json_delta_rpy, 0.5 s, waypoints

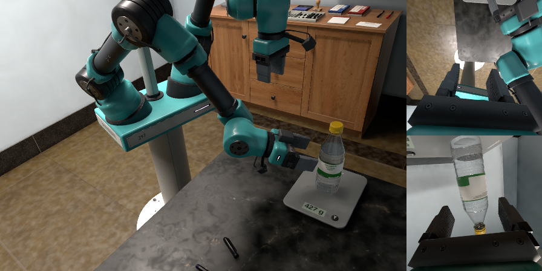R 718 72 145, 62 72 -31, -76 65 -1, 84. L 555 103 318, 0 0 -100, 13 -99 0, 52. Camera 1107 -494 688, -69 44 -57, 60 80 -11

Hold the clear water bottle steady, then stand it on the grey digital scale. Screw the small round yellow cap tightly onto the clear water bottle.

{"right": {"position": {"x": -37.2, "y": -42.0, "z": 20.7}, "rotation": {"roll": 0.0, "pitch": 0.1, "yaw": 0.2}}, "left": {"position": {"x": -0.1, "y": 0.0, "z": 0.0}}}
